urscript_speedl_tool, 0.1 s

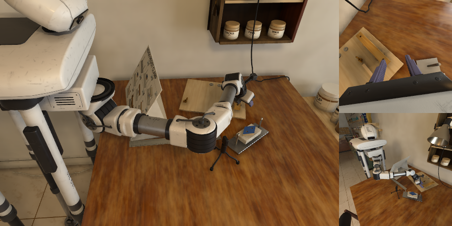R 367 710 930, 48 77 42, 67 -1 -74, 52. Base. Camera 1616, 0 65 76, 100 0 0

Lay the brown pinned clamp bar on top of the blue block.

speedl(in_tool([0.118, -0.115, 0.092, 0.44, -0.06, -0.55]), a=5)
rq_move(134)
set_base([0.000, 0.000, 0.00])
